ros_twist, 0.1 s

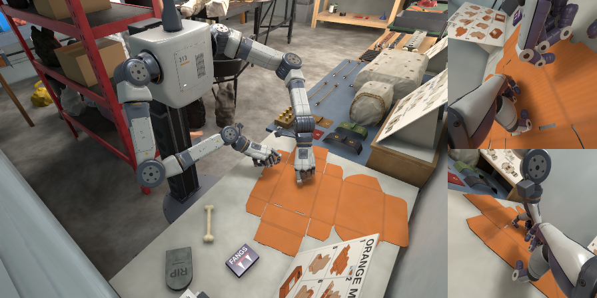R 475 34 814, 33 15 -93, 85 39 37, 30, tips 16 16 107, 16 78 107, 6 44 75, -10 40 66, -21 39 60. L 603 82 778, 20 8 -98, -39 92 0, 23, tips 15 -20 106, 17 -73 105, 6 -44 73, -9 -41 65, -22 -40 58. Base. Camera 838 -639 1555, -51 56 -65, 77 64 -5

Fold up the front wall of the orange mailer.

right_twist: {linear: {x: 0.006, y: -0.001, z: -0.078}, angular: {x: 0.00, y: 0.00, z: 0.00}}
right_gripper: {position: 0.030}
right_thumb: {thumb_x: 0.000, thumb_y: 0.000, thumb_z: 0.000}
right_index: {index_x: 0.000, index_y: 0.000, index_z: 0.000}
right_middle: {middle_x: 0.000, middle_y: 0.000, middle_z: 0.000}
right_ring: {ring_x: 0.000, ring_y: 0.000, ring_z: 0.000}
right_little: {little_x: 0.000, little_y: 0.000, little_z: 0.000}
left_twist: {linear: {x: 0.000, y: 0.000, z: 0.000}, angular: {x: 0.00, y: 0.00, z: 0.00}}
left_gripper: {position: 0.027}
left_thumb: {thumb_x: 0.000, thumb_y: 0.000, thumb_z: 0.000}
left_index: {index_x: 0.000, index_y: 0.000, index_z: 0.000}
left_middle: {middle_x: 0.000, middle_y: 0.000, middle_z: 0.000}
left_ring: {ring_x: 0.000, ring_y: 0.000, ring_z: 0.000}
left_little: {little_x: 0.000, little_y: 0.000, little_z: 0.000}
cmd_vel: {linear: {x: 0.000, y: 0.000}, angular: {z: 0.00}}
